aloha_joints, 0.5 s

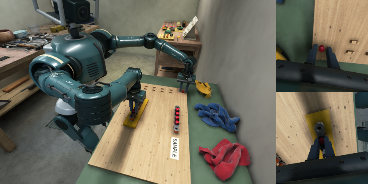R joints 101 32 -106 123 -87 77 5, 343 -85 929, 0 -1 -100, -99 10 0, 15. L joints 93 25 -114 53 -74 74 -70, 609 234 882, 0 0 -100, -99 10 0, 26. Torso joints 382. Base. Camera 492 -609 1444, -19 78 -59, 97 24 1
[1.629, 0.429, -1.986, 0.925, -1.286, 1.300, -1.229, 0.23, 1.764, 0.550, -1.842, 2.141, -1.522, 1.351, 0.096, 0.13, 0.382, 0.000, 0.000, 0.000]

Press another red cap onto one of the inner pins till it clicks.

[1.622, 0.427, -1.986, 0.919, -1.288, 1.292, -1.231, 0.23, 1.766, 0.552, -1.839, 2.142, -1.520, 1.351, 0.095, 0.00, 0.382, 0.000, 0.000, 0.000]
